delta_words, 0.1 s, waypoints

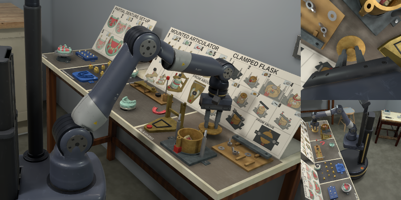R 298 642 1265, -1 100 -1, -100 -1 -7, 27. Base. Camera 690, 4 41 91, 99 -10 0

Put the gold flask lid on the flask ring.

R right 1 up 7 tipaway 0 close 26 B500499500
